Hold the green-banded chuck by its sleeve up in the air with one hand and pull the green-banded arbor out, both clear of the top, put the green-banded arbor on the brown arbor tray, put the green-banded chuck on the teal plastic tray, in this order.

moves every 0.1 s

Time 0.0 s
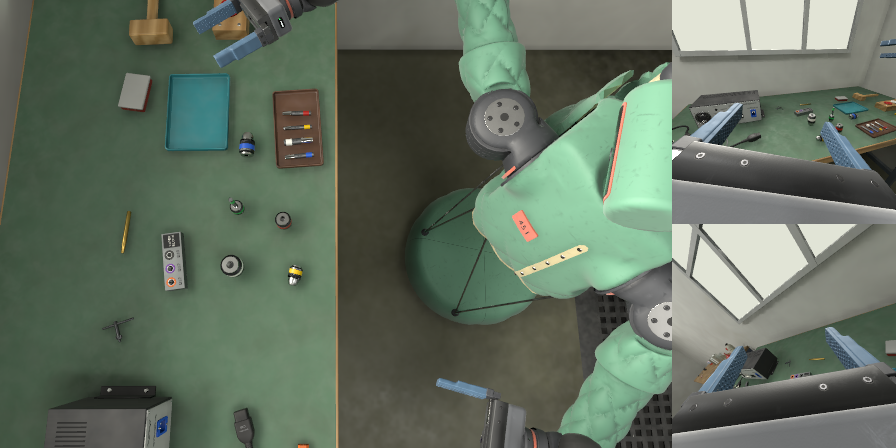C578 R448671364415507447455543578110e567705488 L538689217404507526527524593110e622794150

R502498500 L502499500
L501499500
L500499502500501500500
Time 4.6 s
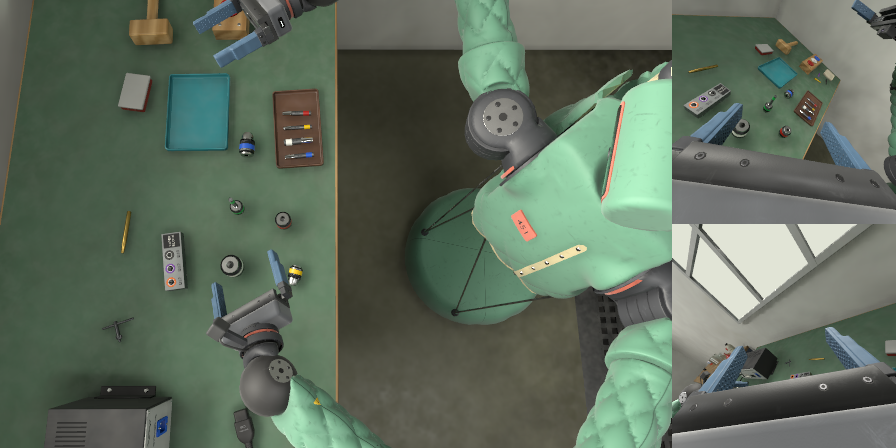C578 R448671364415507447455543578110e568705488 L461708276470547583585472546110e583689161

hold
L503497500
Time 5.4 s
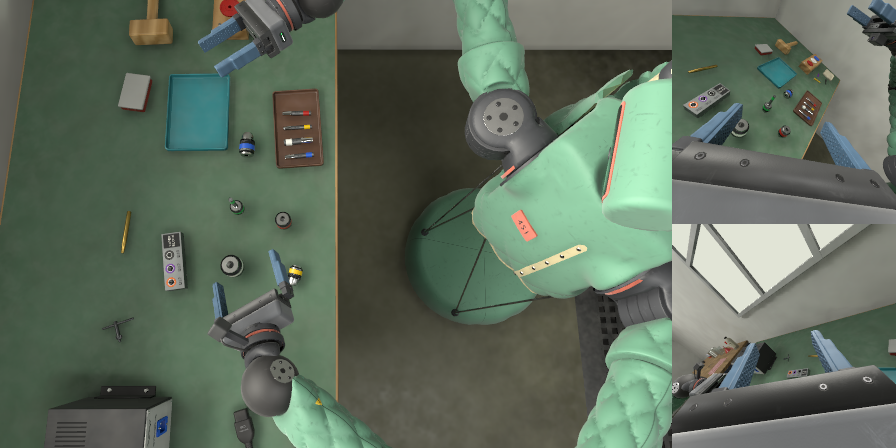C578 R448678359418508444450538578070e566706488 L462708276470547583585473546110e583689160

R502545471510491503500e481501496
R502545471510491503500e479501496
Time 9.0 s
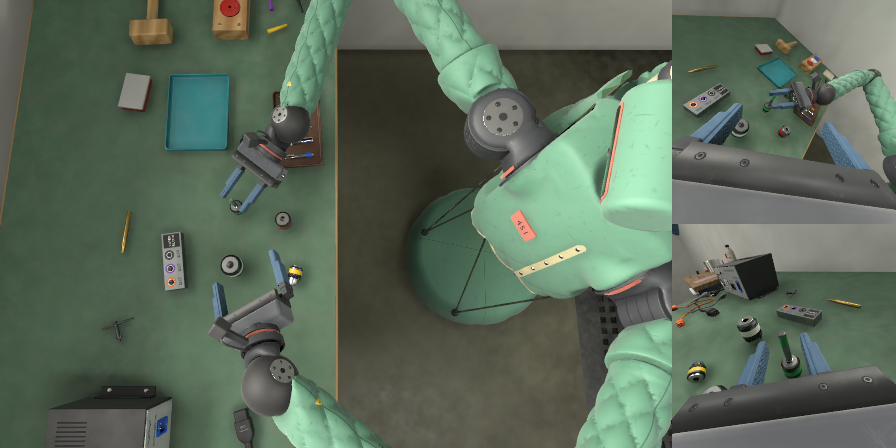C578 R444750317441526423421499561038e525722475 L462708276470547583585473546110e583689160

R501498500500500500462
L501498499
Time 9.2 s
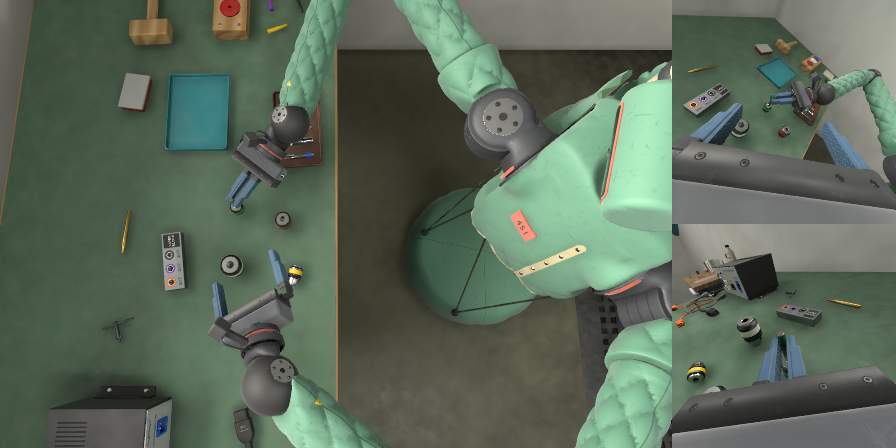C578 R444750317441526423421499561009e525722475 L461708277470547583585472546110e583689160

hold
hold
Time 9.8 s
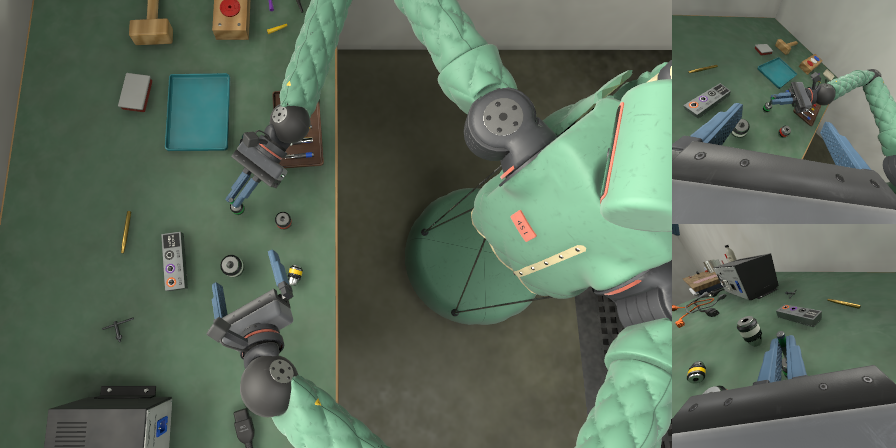C578 R444750317441526423421499561008e525722475 L461708276470547583585472546110e583689160

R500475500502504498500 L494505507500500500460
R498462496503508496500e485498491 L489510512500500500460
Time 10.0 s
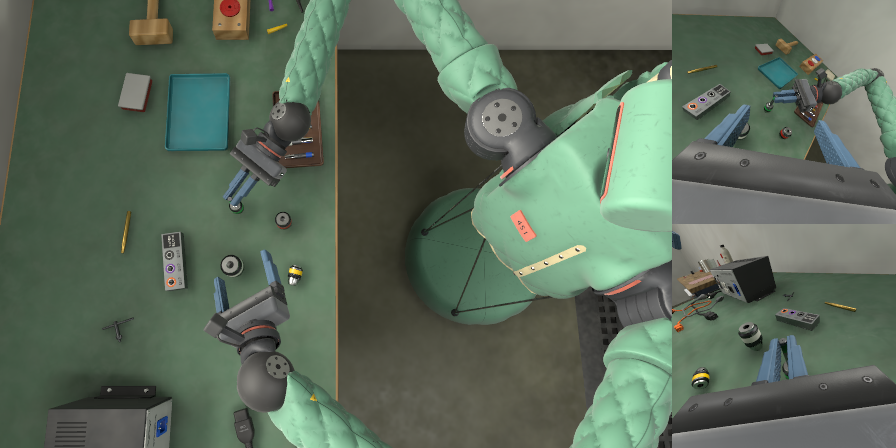C578 R444744317439529427423500564010e524720475 L459709278470547583585472546080e582690162

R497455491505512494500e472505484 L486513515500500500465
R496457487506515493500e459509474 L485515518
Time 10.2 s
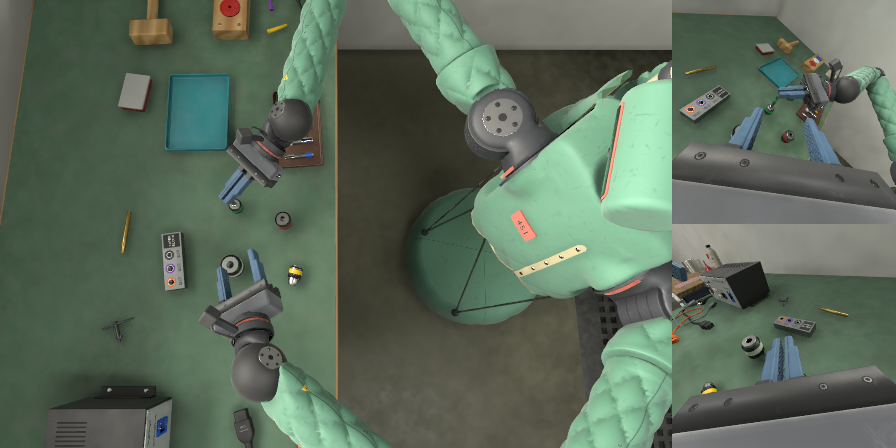C578 R443737316435533431428501569004e520721472 L457712281471547583585472546057e578691164

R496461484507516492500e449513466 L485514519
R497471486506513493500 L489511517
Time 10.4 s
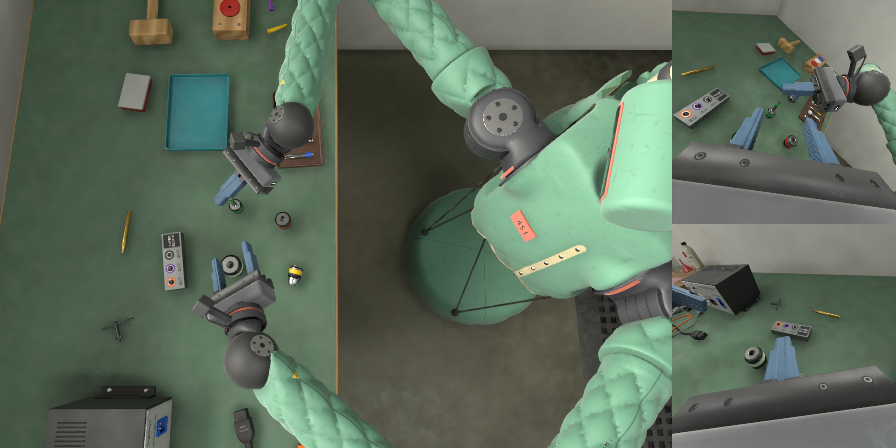C578 R442728312429542443438502578000e510723466 L452716286471547583585472545056e574693167

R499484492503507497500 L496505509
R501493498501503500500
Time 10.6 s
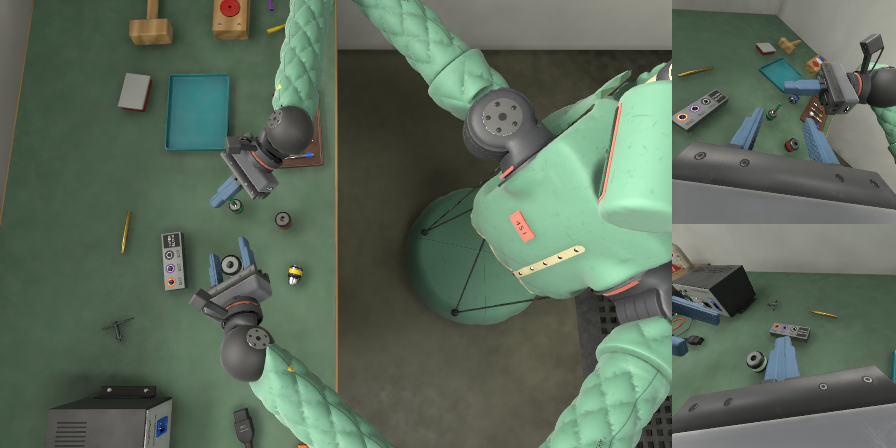C578 R441726311428544446441501580000e504725462 L451717287471547583585472545056e572693169

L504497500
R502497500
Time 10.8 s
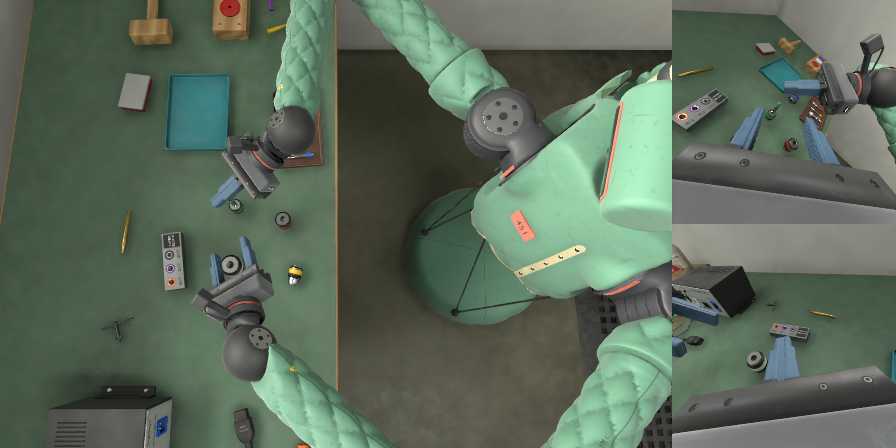C578 R441725311427544447441501581000e504725461 L452717287470547583585472546056e572693169

L501498500
R501499500500500500540 L501499500
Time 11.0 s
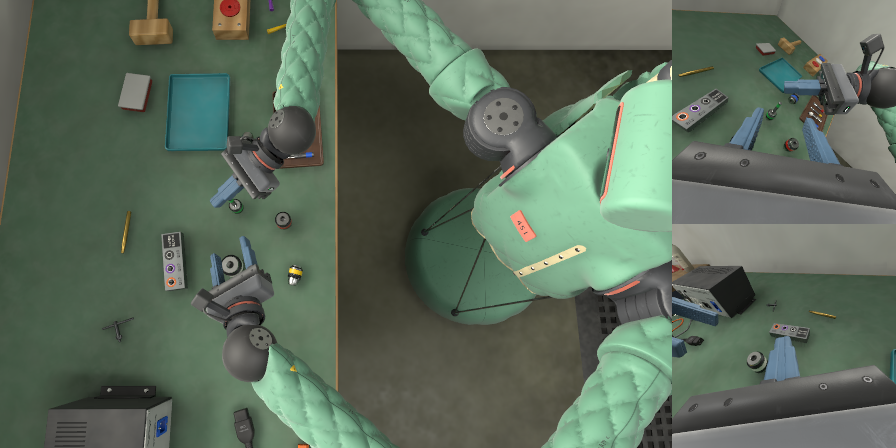C578 R441725311427544447441501581000e504725461 L452717287470547583585472546056e572693169

R502501501499499501540
R503504503499497502540
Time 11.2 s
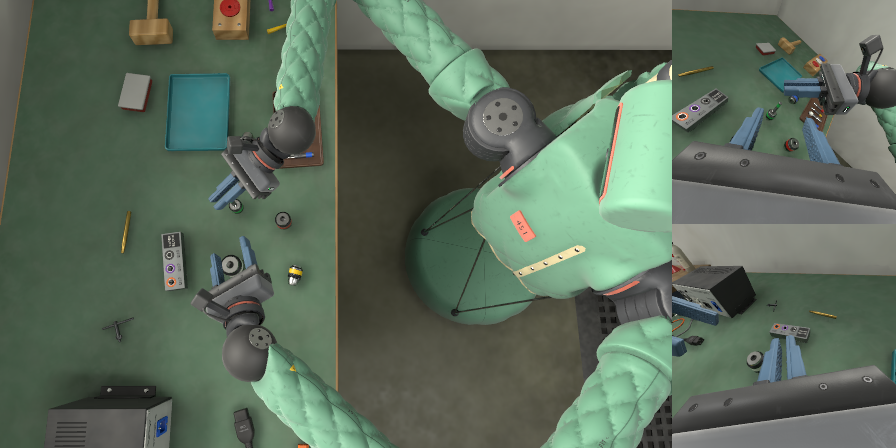C578 R441726311428543446440501580019e504725462 L452717287470547583585472546056e572693169

R503508506498494503536
R504512508496492504500
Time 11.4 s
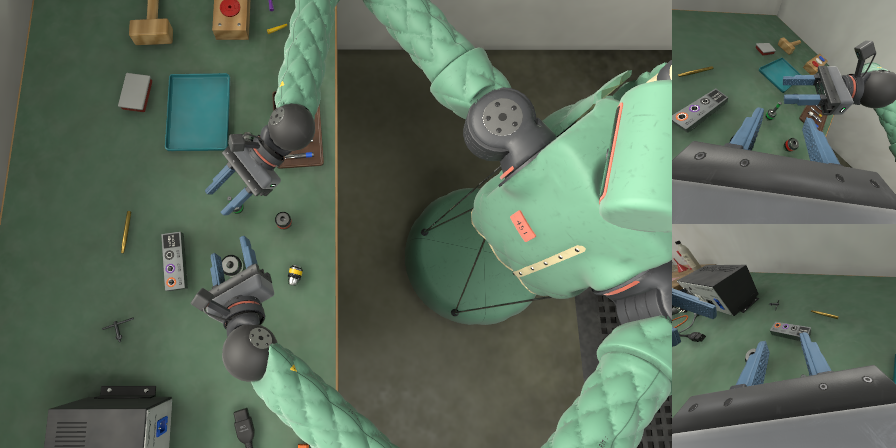C578 R442728312429540442437501577044e508724465 L452717288470547583585472546056e572693169

R505516510495490505500
R506519511495489505500
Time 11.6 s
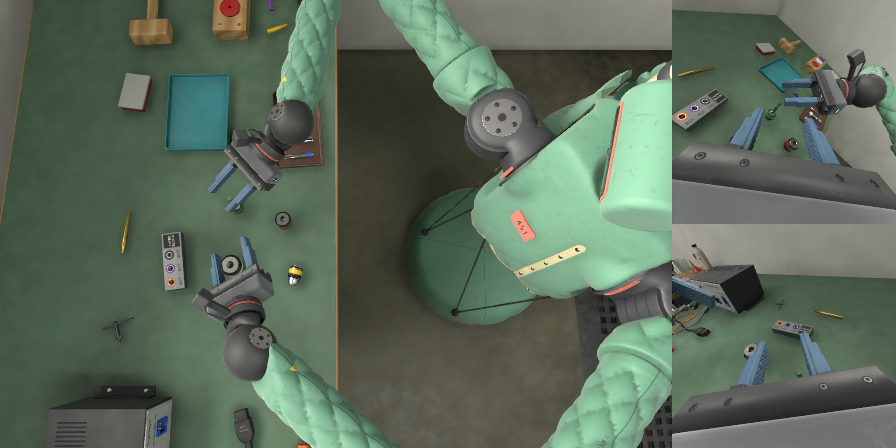C578 R442731314431537437433501574044e514722469 L452717288470547583585472546056e572693169

R505522510495489505500
R504527509495489505500
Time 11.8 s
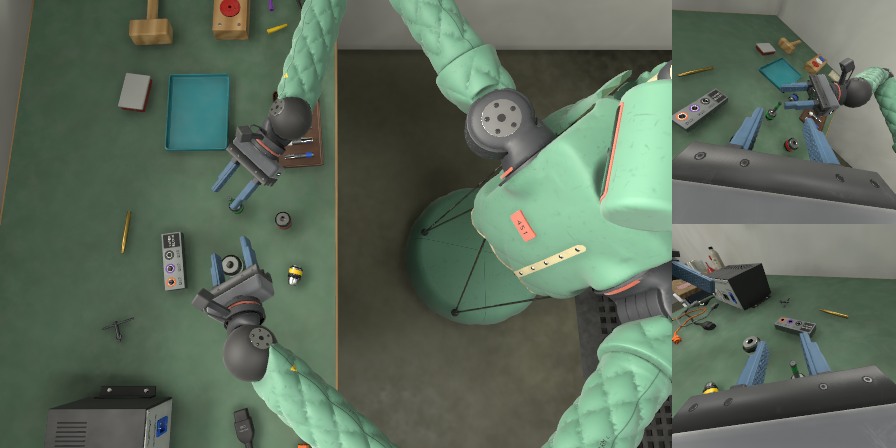C578 R443737316436531429426501567044e521720473 L452717287470547583585472546056e572693169

R503530506497491504500 L501499499
R503529503498495503500
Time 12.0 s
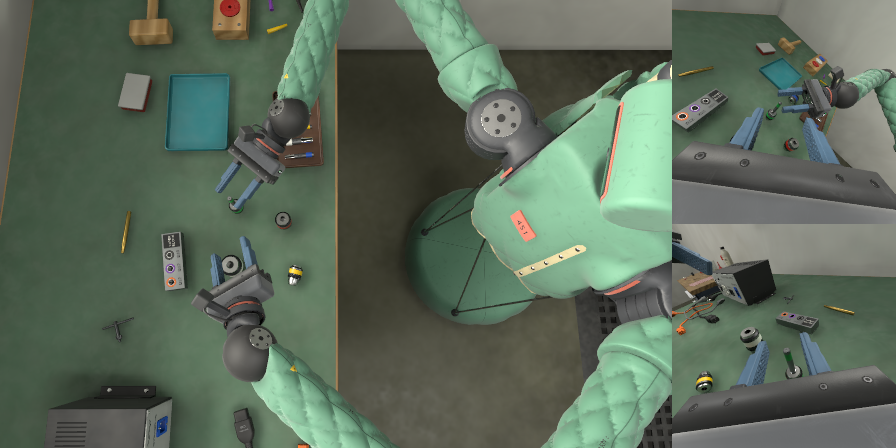C578 R443742318439528426423501563044e525719475 L452717287470547583585472546056e572693169

R502523499499497502500
R501515499
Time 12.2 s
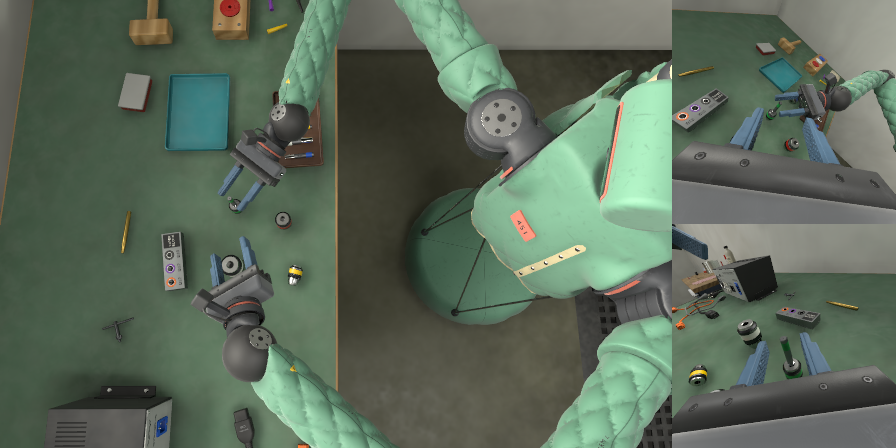C578 R444749318441526424421500561044e525720475 L452717287470547583585472546056e572693169

R501509499
hold
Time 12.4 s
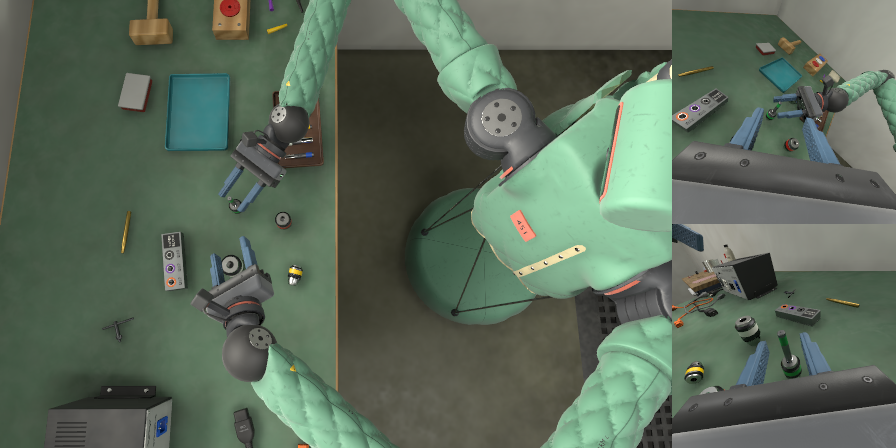C578 R444750318441526424421500561044e525721475 L452717287470547583585472546056e572693169

R501499500
R501498500500500500460e496506498 L502498500
